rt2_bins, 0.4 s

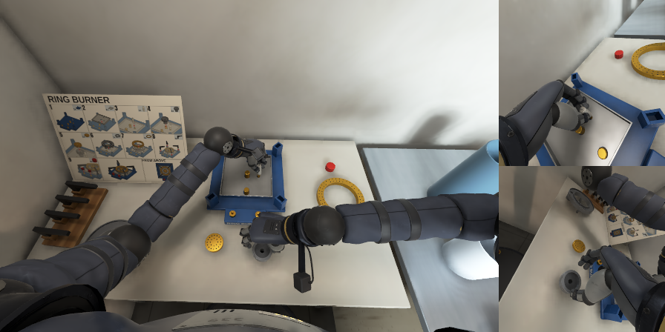R 288 -10 84, 0 0 -100, 20 98 0, 52, tips 15 14 125, 23 81 125, 6 81 126, -10 40 66, -22 39 59. L 544 17 80, -11 -22 -97, -90 45 0, 6, tips 15 -36 124, 24 -56 125, 6 -57 125, -10 -43 56, -22 -42 51. Base. Head 6 54. Camera 123 7 672, 58 6 -81, 10 -100 0

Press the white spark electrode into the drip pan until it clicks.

0 128 128 128 128 128 128 92 128 127 128 128 128 128 128 128 128 128 128 128 128 128 128 128 128 120 128 128 128 255 128 128 128 128 128 128 128 128 128 128 128 128 128 128 128 128 128 128 128 128
